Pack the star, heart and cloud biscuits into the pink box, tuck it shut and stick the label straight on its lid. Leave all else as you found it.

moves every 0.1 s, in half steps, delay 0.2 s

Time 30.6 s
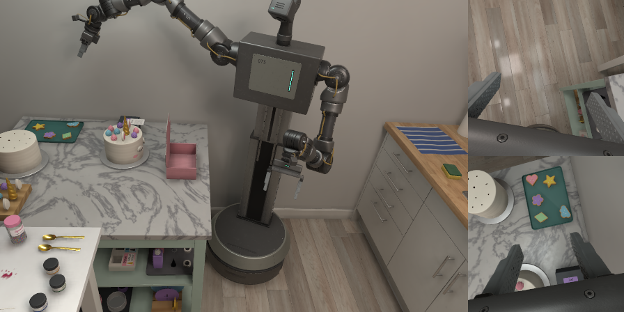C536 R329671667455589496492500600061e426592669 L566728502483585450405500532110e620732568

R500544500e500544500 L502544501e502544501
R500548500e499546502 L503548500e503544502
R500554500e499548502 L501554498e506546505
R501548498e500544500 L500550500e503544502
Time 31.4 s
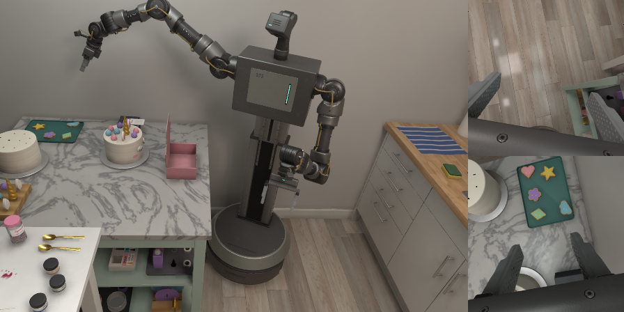C536 R329690667455589497492500600061e425611669 L566747502483585450405500532110e621750569

R500542500e502542501 L500542500e500542500
R501544498e500544500 L500544500e500544500
R500544500e500544500 L500544500e500544500
R500542500e500542500 L500542500e500544500
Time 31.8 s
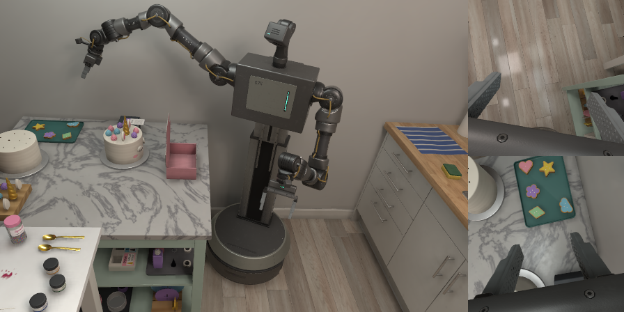C536 R329699667455589497492500600061e425619669 L566756502483585450405500532110e621759569

R500540500e500542500 L502542501e500542500
R501540498e503540500 L502540501e498542499
R501540498e503540500 L501540498e498542499
R500544500e500542500 L501544498e500542500
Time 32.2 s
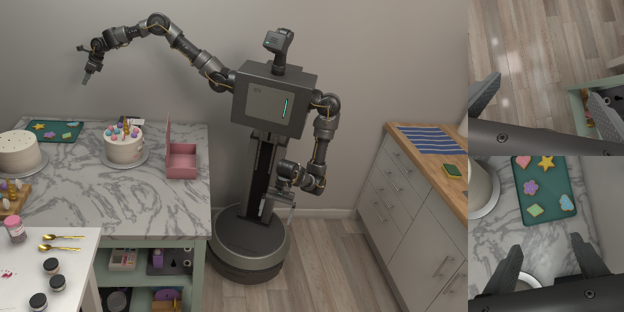C536 R329708667455589497492500600061e425628669 L566765502483585450405500532110e621767569

R500544500e500542500 L500544500e502542501
R502542501e502542501 L500542500e500542500
R502540501e502542501 L500540500e498542499
R500540500e502542501 L500540500e498544499
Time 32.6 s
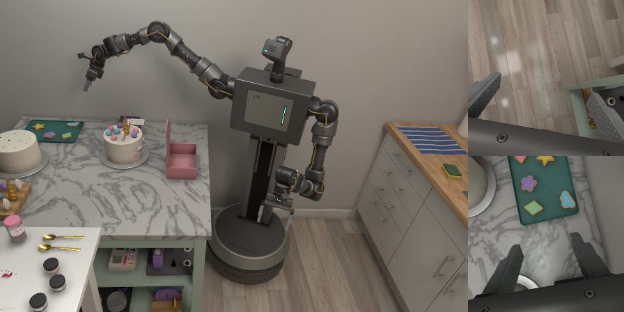C536 R329718667455589497492500600061e425637669 L566775502483585450405500532110e621776569

R500542500e500544500 L500544500e500544500
R500542500e501542498 L500542500e500544500
R500542500e500542500 L502542501e500542500
R500540500e502540501 L502540501e498542499
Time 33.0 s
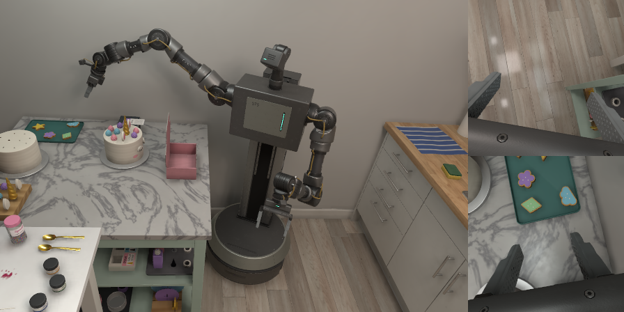C536 R329726667455589497492500600061e425646669 L566783502483585450405500532110e621785569

R502540501e502542501 L500542500e500544500
R500542500e500542500 L500544500e500544500
R501544498e500542500 L500544500e500544500
R501544498e500542500 L500544500e500544500
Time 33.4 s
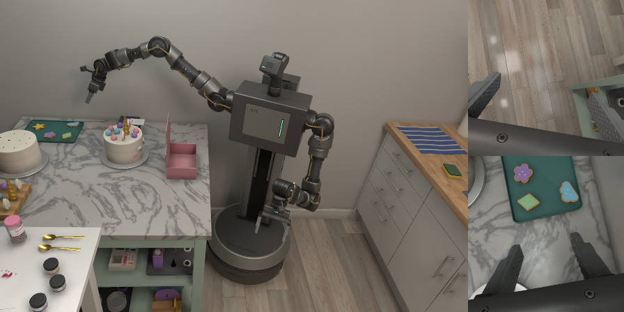C536 R329734667455589497492500600061e425655669 L566791502483585450405500532110e621794569

R500542500e500542500 L500542500e500542500
R500540500e500542500 L500542500e500542500
R500542500e500542500 L501542498e500542500
R500540500e502542501 L501540498e500542500
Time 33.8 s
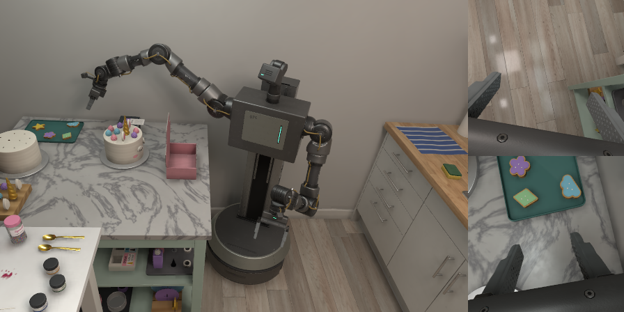C536 R329743667455589497492500600061e425663669 L566800502483585450405500532110e621803569

R502540501e502540501 L500538500e498542499
R502534501e503538500 L500534500e498542496
R500526500e504534498 L500528500e495538493
R500518500e502524497 L502520501e495526496
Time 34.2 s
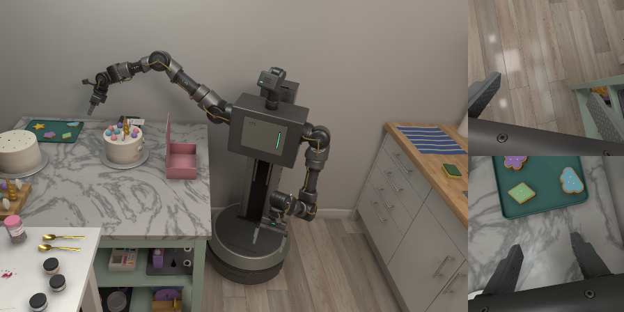C536 R329751667455589497492500600061e425672669 L566808502483585450405500532110e621811568

R500510500e501512498 L502512501e498514499
hold
hold
hold
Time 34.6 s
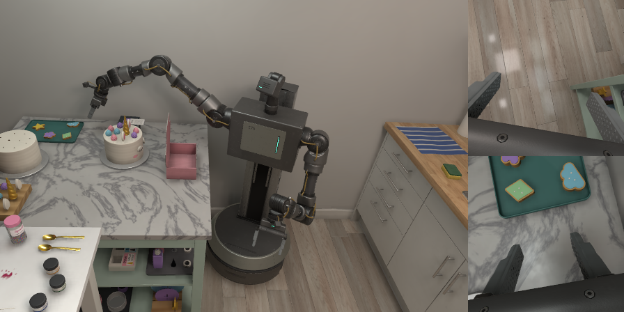C536 R329754667455589497492500600061e426675668 L566811502483585450405500532110e620815568

hold
R481518498499500507500
R460536496498500516500
R435558495499500524500
R419570493497500530500
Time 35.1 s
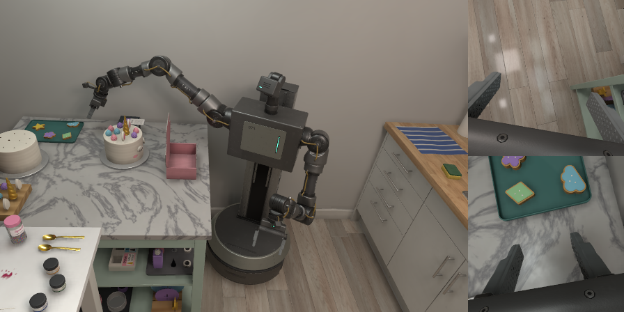C536 R326757667450587496492500600061e424679669 L566811502483585450405500532110e620815568

R414576493497500533500e458600518
R417574493497500533500e460608512
R438566495497500526500
R464556497500500516500
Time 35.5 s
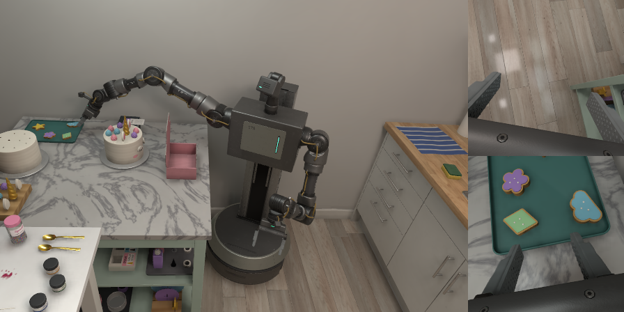C536 R309772665433574494492500600061e415698672 L566811502483585450405500532110e620815568

R483542499
R493532499500500503500
R497518500
hold
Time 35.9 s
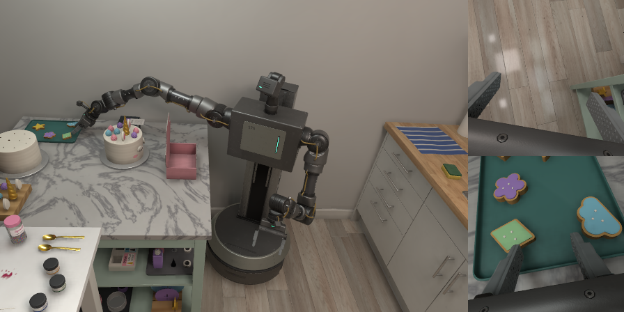C536 R303782665428570495492500600061e412709671 L566811502483585450405500532110e620815568

hold
hold
hold
hold
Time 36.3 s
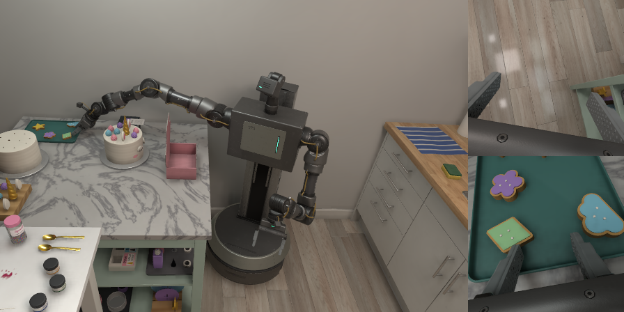C536 R303782665428569494492500600061e412710671 L566811502483585450405500532110e620815568

hold
R500500500
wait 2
R518500504501500493500
R537500508501500486500
R547498511502500478500
R551500512501500473500
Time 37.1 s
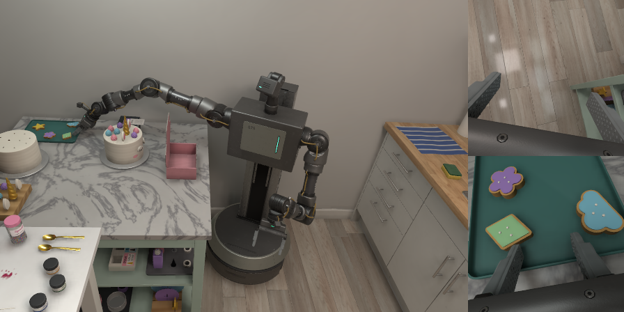C536 R306783666431573495492500600061e413707672 L566811502483585450405500532110e620815568

R553502511503500467500
R554504512504500462500
R551502512504500462500
R553502514502500466500
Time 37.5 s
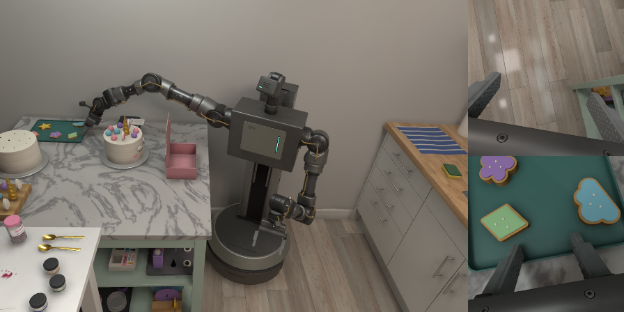C536 R317783668449586496492500600061e414701671 L566811502483585450405500532110e620815568

R562502515501500473500e507472495
R575502518502500478500
R579502519502500481500
R575500518501500483500
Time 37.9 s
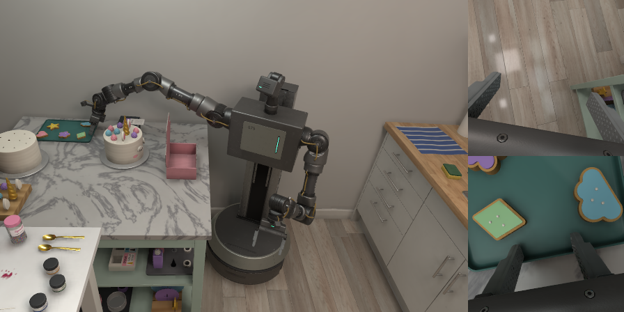C536 R330783671467595497492500600061e416695670 L566811502483585450405500532110e620815568

R562500515501500486500
R550500511501500488500
R529500505501500493500
hold
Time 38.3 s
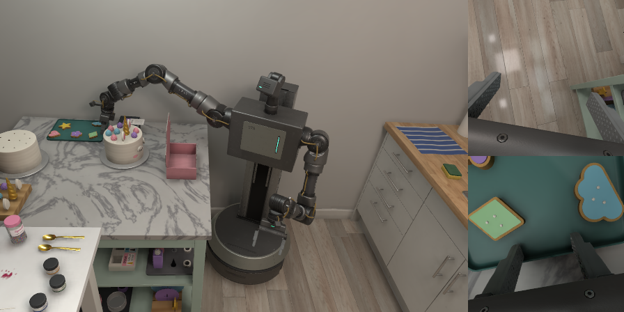C536 R343784674477597498492500600061e420688674 L566811502483585450405500532110e620815568

hold
hold
R500500500
R503500500
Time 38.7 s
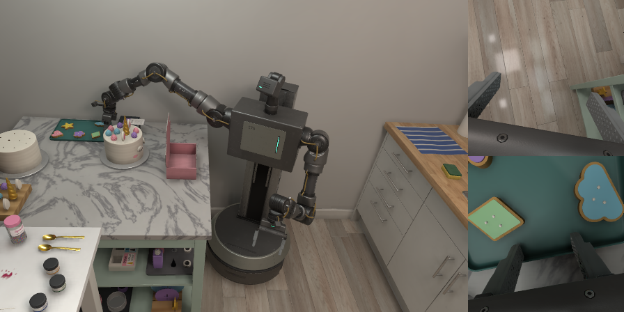C536 R344784675479598498492500600061e420688674 L566811502483585450405500532110e620815568

R512500501501500496500
R522500502501502488500
R532500505502502481500
R539500508502500478500
R542500508502500478500
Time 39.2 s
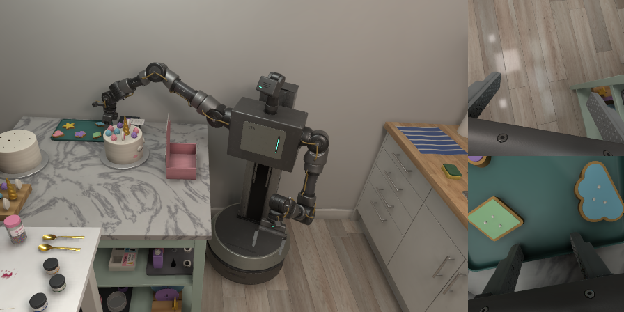C536 R347784675484599499493500600061e420687673 L566811502483585450405500532110e620815568

R538500507502500481500
R532500505501500483500
R522496504500500487500
R508476503500500497500
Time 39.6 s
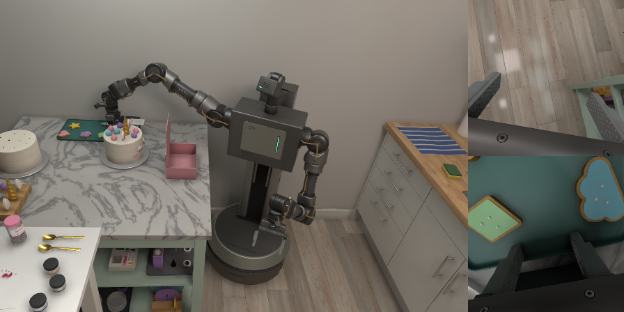C536 R355784676498600500493500600061e420687671 L566811502483585450405500532110e620815568

R491452498501500508500
R472426491498500522500e527450501
R452416483498500532500
R425420472497500543500
